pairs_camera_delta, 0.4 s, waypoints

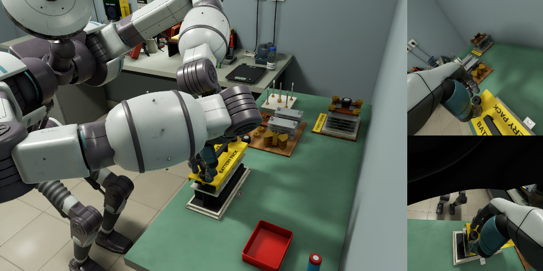R 1 94 834, 4 85 53, -50 -44 74, 31, tips 21 32 153, 34 83 155, 9 84 155. L 91 -2 973, 5 83 55, -70 42 -58, 31, tips 21 -32 153, 34 -84 155, 9 -84 155. Base. Camera 674, -5 -84 -54

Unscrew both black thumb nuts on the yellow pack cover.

R: position x=-2 y=-2 z=-1 rotation rx=+2.8 ry=+39.8 rz=+25.0 grip=+1 thumb thumb_x=+0 thumb_y=+0 thumb_z=+0 index index_x=+0 index_y=+1 index_z=+0 middle middle_x=+0 middle_y=-1 middle_z=+0 | L: position x=-1 y=-2 z=-1 rotation rx=+2.0 ry=+39.1 rz=+25.2 grip=-1 thumb thumb_x=-1 thumb_y=+0 thumb_z=+0 index index_x=+0 index_y=+0 index_z=+0 | base forward=+0 left=+0 turn_left=+0.0
